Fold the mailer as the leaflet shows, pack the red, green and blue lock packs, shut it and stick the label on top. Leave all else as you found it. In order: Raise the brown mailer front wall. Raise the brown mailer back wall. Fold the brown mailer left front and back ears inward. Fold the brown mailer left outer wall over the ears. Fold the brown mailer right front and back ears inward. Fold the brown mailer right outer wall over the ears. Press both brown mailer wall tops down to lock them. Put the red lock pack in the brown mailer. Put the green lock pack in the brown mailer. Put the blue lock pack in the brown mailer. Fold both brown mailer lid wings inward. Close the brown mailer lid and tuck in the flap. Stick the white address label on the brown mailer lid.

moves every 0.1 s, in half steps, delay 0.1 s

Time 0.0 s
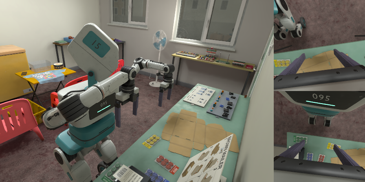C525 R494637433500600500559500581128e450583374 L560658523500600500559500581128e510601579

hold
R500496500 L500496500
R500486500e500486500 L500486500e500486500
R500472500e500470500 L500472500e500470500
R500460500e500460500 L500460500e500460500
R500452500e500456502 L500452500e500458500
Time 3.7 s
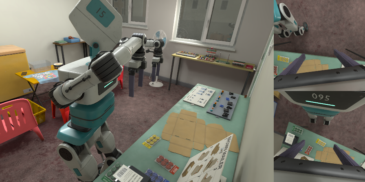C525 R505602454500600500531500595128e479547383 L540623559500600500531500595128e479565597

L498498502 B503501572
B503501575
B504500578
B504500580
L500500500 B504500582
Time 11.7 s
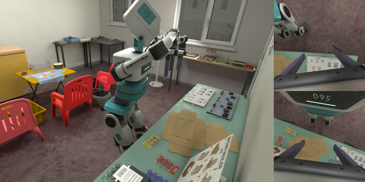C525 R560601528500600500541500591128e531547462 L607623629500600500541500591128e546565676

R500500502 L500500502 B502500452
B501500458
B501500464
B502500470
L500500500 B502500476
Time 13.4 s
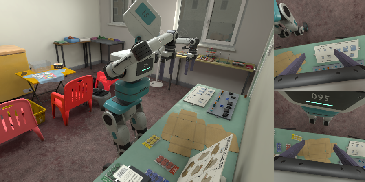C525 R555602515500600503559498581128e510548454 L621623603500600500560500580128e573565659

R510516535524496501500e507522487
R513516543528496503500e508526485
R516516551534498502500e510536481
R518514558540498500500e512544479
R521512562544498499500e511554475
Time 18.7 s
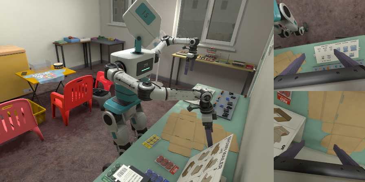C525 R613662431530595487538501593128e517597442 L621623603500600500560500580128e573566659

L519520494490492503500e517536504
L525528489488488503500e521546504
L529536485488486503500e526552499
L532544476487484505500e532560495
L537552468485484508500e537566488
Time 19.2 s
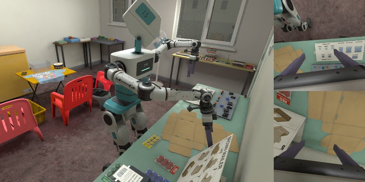C525 R613662431530595488538500593128e517597442 L627629600498600490552509585128e577576660

L538558458485484510500e542572481
L537562448487484509500e545574471
L535566434489486509500e552574458
L534568420491488511500e554566446
L530566408495490509500e555560434
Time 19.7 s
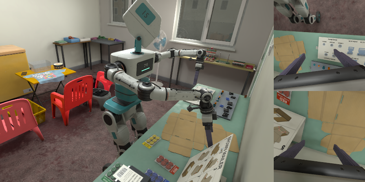C525 R613662431530595488538500593128e517597442 L637646587491597477537525589128e589596653

R500502500 L525562399499492506500e554554424
L518558389501496506500e551544416
L515548384504498504500e550534404
L509540382508500499500e545528397
L505530383510502495500e537514397
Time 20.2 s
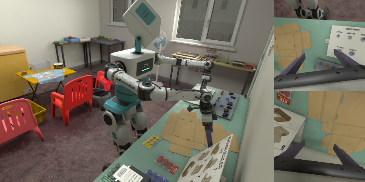C525 R613662431530595488538500593128e517597442 L643662559484596476530528591128e604609630

L504520389509502493500e531500400
L503512395511502489500e525492401
L502504403513504487500e516490406
L503496413510504485500e511484414
L504492423510504483500e506478423
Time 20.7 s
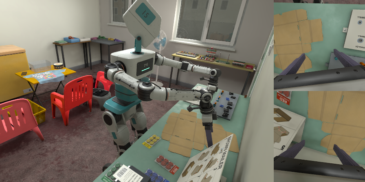C525 R613662431530595488538500593128e517597442 L644667529490599487534516593128e612610602

L505488435510502483500e501478434
L504486445508502483500e500478442
L503488455505502487500e497480458
L502490468503502490500
L502492480503500492500
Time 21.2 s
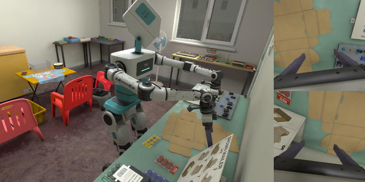C525 R613662431530595488538500593128e517597442 L645664512505600496537502593128e612604584

L501496492502500496500
hold
L500500500
hold
hold
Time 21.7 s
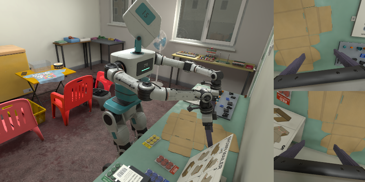C525 R613662431530595488538500593128e517597442 L645663510508600497537500593128e612603581

R502516502500500502460 L500514500500500502460
R502532504500500504460 L500530500500500504460
R504546504502500504460 L500546498503500506460
R504552504502500504500 L500554500503500506500
R503558506503500506460 L500558500503500506500
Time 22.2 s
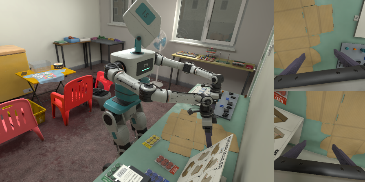C525 R614669432528595489538499593105e519600445 L645670509505600498537500593128e611605580

R505556506503500506460 L498558500503500506500
R505552506503500506460 L500552500500500504460
R503548506501500506460 L500546500500500504460
R502542504500500502464 L500540498500500502460
R502536502 L498536498500500500460
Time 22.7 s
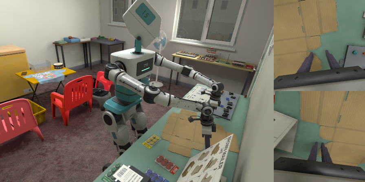C525 R614684434522597491537500593005e526607454 L645684509500600499537501593045e609612576

R500528502 L498528498500500500464
R501522506 L498522496
R502512514 L491512489
R503512528 L488512481
R502512540502506502500 L498512484500508502500
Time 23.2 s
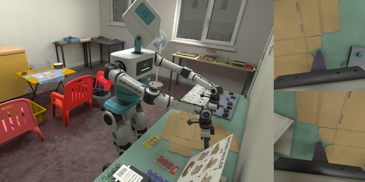C525 R614688434523597490538500593000e527610456 L645689509501600500537499593000e608614574

R499512548504512502500e498500496 L513512491498516502500
R496512555506520501500e493498493 L534512502498522500500
R491512563504524502500e493500491 L554512512498524498500
R485512566504524502500e495502490 L557512524500524498500
R481512568506522503500 L546512531500522498500
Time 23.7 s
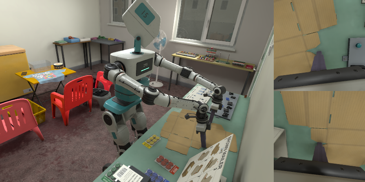C525 R613688445522597486552501585000e525609453 L650689509499600500553501585000e607613569

R472512559507516507500 L522512536500516498500
R463514552509510513500 L497512545502508500500
R449514548512504517500 L469512550e518508576
R439514547514500517500 L449512552e515508585
R437514545514500517500 L439512549e509512580
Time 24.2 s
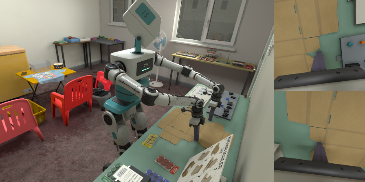C525 R605688459514599490561499579000e524609451 L650689517501600498561501579000e609613579

R440516541512500517500 L440512545e505508566
R449516534512500517500 L450512536
R460516524512500517500 L461512528
R473516515507500513500 L476512519
L485512512
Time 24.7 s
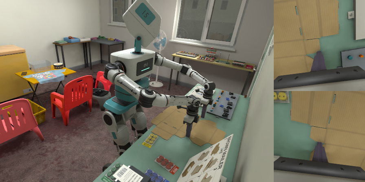C525 R594688466503600499561498579000e520610447 L639689525502600498561500579000e611614595

hold
R490516505503500506500
hold
hold
R491516511502498504500 L487512511
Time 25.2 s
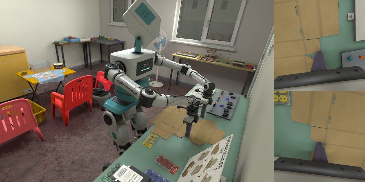C525 R594688466502600500561499579000e520610448 L639689525501600499561500579000e611614596

R490514517502496504500 L482510516
R488512519 L480508518
R490512519 L482506518
R491512513500498504500 L485506514
hold
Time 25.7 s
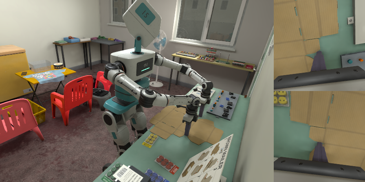C525 R593688469502600500560499580000e520610448 L636689528501600499561500579000e611614599

hold
hold
R494484499502500504500 L505478506
R493460491 L511454507500500502500
R497460488502502500500e495474487 L510458503e500500504
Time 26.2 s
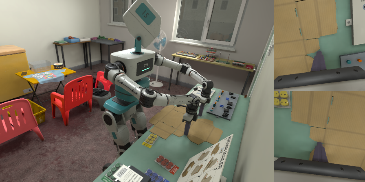C525 R592686469500600500560500580000e521610448 L636686529500600500561500579000e611614600

L502484500e492530497
Le487542491
Le485542492
Le483546490
Le480548486
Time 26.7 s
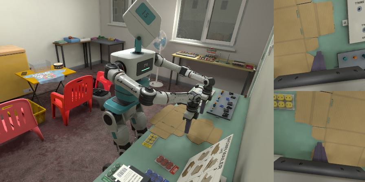C525 R592682468500600501560499580000e520606446 L637682529499600499561501579000e609620599

Le480544484
Le478542482
Le478542478
L500500500e475540477
Le475538475
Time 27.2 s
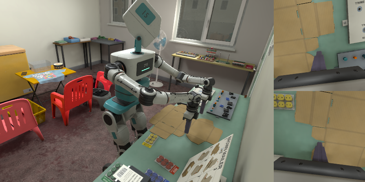C525 R592682468500600501560499580000e520606446 L637682529499600499561501579000e603632594

R498498498500502500540 L498500502498500500530e473536477
R475484489513522507540 L470486517483492512500e479530530
R445466476528548513540 L436468537463480526500e483520602
R430466471538562518540 L411466552451474533500e473510658
R431476477543566522540 L399474553448474538500e456492684
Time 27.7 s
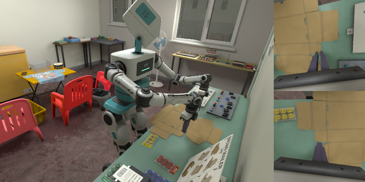C525 R584677465496599515577494563004e515606442 L628678534488597480552523582021e597640601

R446488484538560520540 L404482547452478537500e444474673
R465492490532548519540 L418486537459482533500e439470639
R475492495530542517535 L427488532463484528500
R483494496530540517500 L431490532465484528500e417488591
R488494497528538515500 L433490531467484526500e405510567
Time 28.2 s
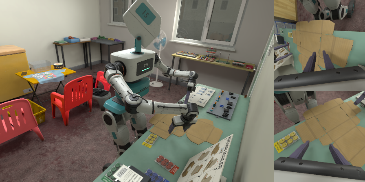C525 R573674461495587549599496516090e501611433 L606674546471575440524566571030e582636641

R490494499528538515500 L435490531469484526500e385542537
R490492501534544518500 L425490536463482528500e359552521
R494490501543552522500 L410490544455478533500e329544515
R498490502547558525500 L400496545449478534500
R500490504549560527500 L397510537448480526500
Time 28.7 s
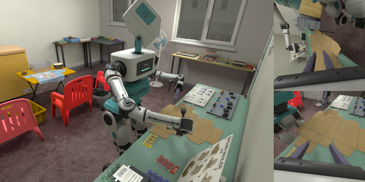C525 R570672461509566574595516475090e494617431 L585671556470539413492590543030e546645653

R503490506549558525500 L405534518451486509500
R505492506549558525500 L419562493457494489500
R507494507551560525500 L437574477465500476500
R507498507551560525500 L453568473475502475500
R505512506543550522500e428526506 L470548479486502481500
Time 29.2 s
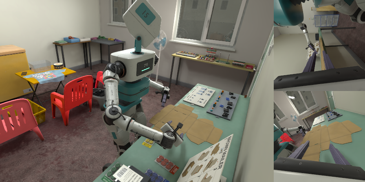C525 R572670463543534584563556446090e476628431 L564684557478502403494600504030e512652640

R502532504528532513500e461526512 L487522489495502490500
R502536504513514507500e488526515 L498506498
R502520502
R500506502500500500500
R500500502500500500500
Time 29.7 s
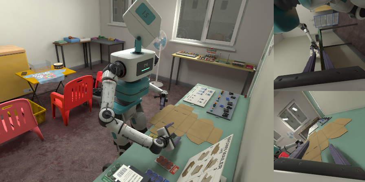C525 R572675464557524579545571446090e467634433 L561688555477499403500600499030e512655636

hold
R500500500
L513500491
L533500472
R500500500 L544500463500500500486
R498500500 L541500469
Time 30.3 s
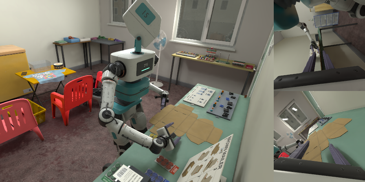C525 R572675464557524579545571446090e467634433 L565688552477499403500600499030e514656635

L528500479502500500470
L515502488
L506500495500498500500
hold
hold
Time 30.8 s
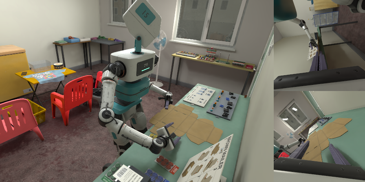C525 R572675464557524579545571446090e466634433 L571688547477500403500600500003e520659632

L500500500
L500488500500500502500
L500464500502500504500
L500438500505500508500
L500420500507500509500
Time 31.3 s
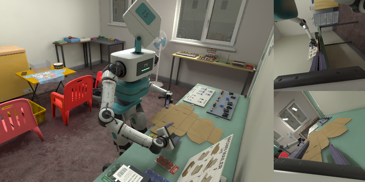C525 R572675464557524579545571446090e466634433 L571685547477501403498600501003e519658634

L500418500507500509500
L500428500505500510500
L500452500
L500478500
hold
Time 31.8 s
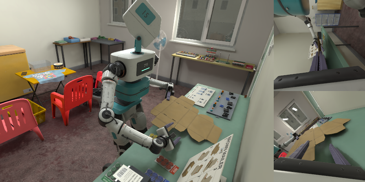C525 R572675464557524579545571446090e466634433 L571666547477506403491599508003e517653641

hold
hold
R512500517500496500500
R526500535500492500500
R540498552500488500500
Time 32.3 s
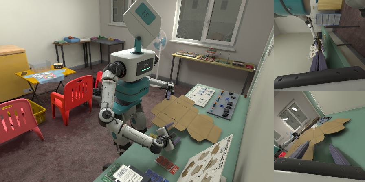C525 R573675465556524579546571446090e468634434 L571665547477505403490599507003e517653641

R547500559500486500500
R549500563500486500500
R547500563500486500500
R540498554500488500500
R531500541498492500500 L500500500500500504500
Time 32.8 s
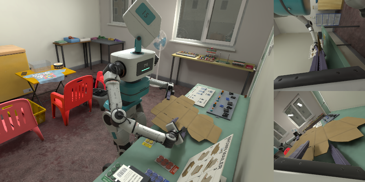C525 R585675481545523586552571453090e484637438 L571665547477505403490599507003e517653641

R517500522 L502502500517500522500
L504504498533502545500
R500500500500500500500 L506514495545502560500
R500502500498498496500 L509524493552502569500
R493508507486496479500e483498492 L515530488556502572500
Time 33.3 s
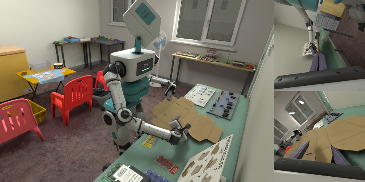C525 R589675486542524587554571454090e490637441 L572667547474518405463589527003e524650647

R481518514472494463500 L519534486558502574500
R474522519465492456500 L522534481560502574500
R476522519465492454490 L528530481560498572500e630486474
R487518513467494455500 L530526479558496572500e614496453
R497516506467496457500 L531520474556494572500e600504437
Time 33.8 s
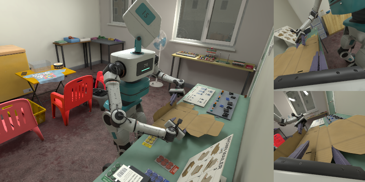C525 R585680488548531582573538443090e481639439 L577675543450539423424522561003e559645649

R500514504467496457500 L531514474556494572500e587510426
R500512504469498457489 L529510475554494569500e568514420
R494504505472498463500 L522508478542494556500
R489492509477498472479 L516506480528492537500
R485484512486498483500 L509502487512492521500
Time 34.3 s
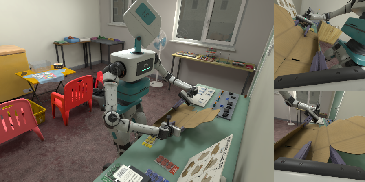C525 R585683489560533573579492439071e472642440 L584679539425534444435445552003e581647629

R482484520498496496474 L511498487503490506500
R486486516509498509500 L507496489
R491490511516498518471
R500494502514498521500
R507500493510500515500
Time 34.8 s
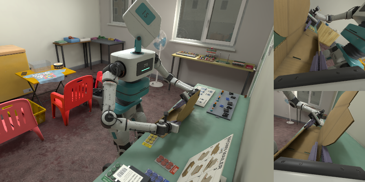C525 R583678491559533573579492440007e469641438 L585680538422532445440436548003e583647626

R503500494
R501500494500498502500
hold
hold
hold
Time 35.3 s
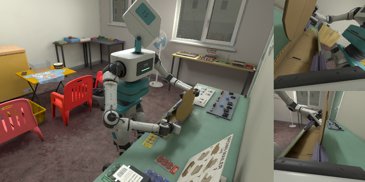C525 R584678490557533575580501439003e472640438 L585680537424531443439436547003e582647627

R520502482 L521500486500498500500
R544502465498496500500 L543500471
R567500450498496500500 L564500457500496500500
R577500445498496498500 L573498450500496500500
R571498448498496498500 L567498452500496500500
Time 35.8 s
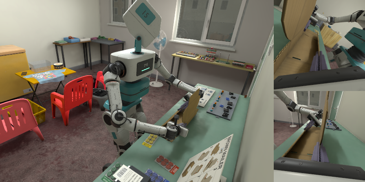C525 R595678483555533577581501441003e482640440 L595680530425531442438436546003e587647618

R556498458 L552500464500496502513
R529498475 L528500481
R509500489
hold
hold
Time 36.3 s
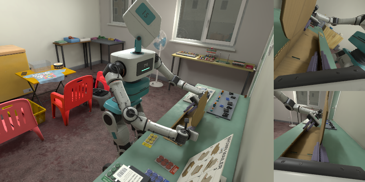C525 R605678476555534577581501442003e498637445 L604680524426531441438435544016e593645605

L502500498
L500500500498500496540
L500496514483500478540
L501492530471498455540
L511494545473490437540
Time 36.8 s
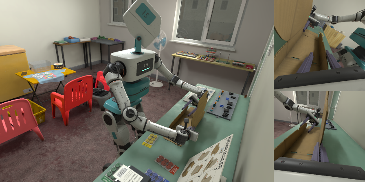C525 R605678476555534577581501442003e497637444 L604679526430535438431447549067e592645609

R500498500 L520498550478482426540
L528498549482478424532e439462637
L537494544484476427500
L547492539484474431500e421478589
L549488527483476435500e416504555
